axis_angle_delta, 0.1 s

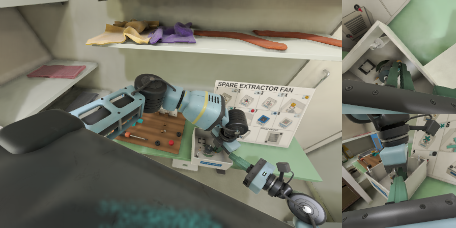R 388 -124 950, 47 85 -25, 87 -49 0, 0. L 429 -73 896, 0 -1 -100, -65 -76 1, 7. Base. Camera 115 32 1418, 61 27 -74, 41 -91 0

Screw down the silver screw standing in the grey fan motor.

right position: 0.1 -0.1 -0.2; rotation: -0.82 0.53 -0.21 0.4
left position: 0.0 0.0 -0.1; rotation: 0.02 0.01 -1.00 16.0; gripper: 0.0
base: 0.0 0.0 0.0
